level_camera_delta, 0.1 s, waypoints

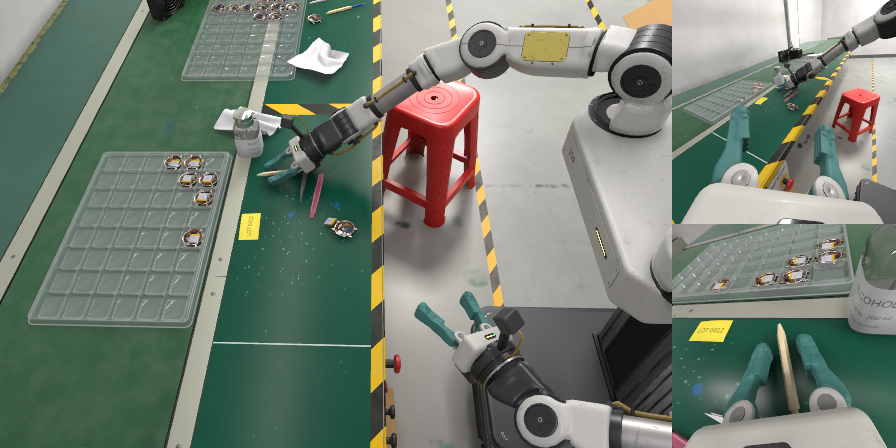R -176 840 848, -86 45 -25, -27 0 96, 28. L 126 664 393, -49 7 87, 82 39 43, 72. Camera 1608, -3 77 64, 100 4 0

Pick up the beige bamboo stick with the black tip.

R499502500500500501472 L500500501500500500500
